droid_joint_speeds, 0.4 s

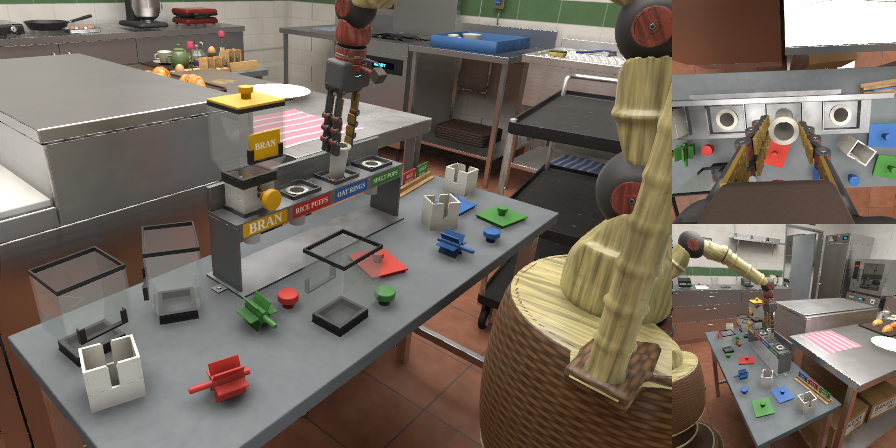R joints -3 9 24 88 0 53 -1, 632 26 236, 11 0 -99, 6 -100 1, 45. Torso joints 110. Base. Camera -149 815 566, 64 -64 -43, -70 -72 3

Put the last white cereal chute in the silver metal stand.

[0.00, 0.09, -0.03, -0.08, 0.00, 0.12, 0.00, 0.67, 0.000, 0.000, 0.000, 0.000]
